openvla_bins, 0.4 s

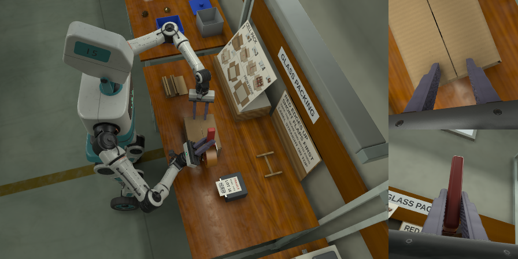R 81 45 1497, 67 -53 -52, 18 80 -58, 22. L 30 -68 1726, -6 73 68, -100 -7 -1, 47. Base. Camera 2454, 5 -47 -88

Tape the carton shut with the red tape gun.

126 119 132 128 128 128 0 128 128 128 128 128 128 93 128 128 128
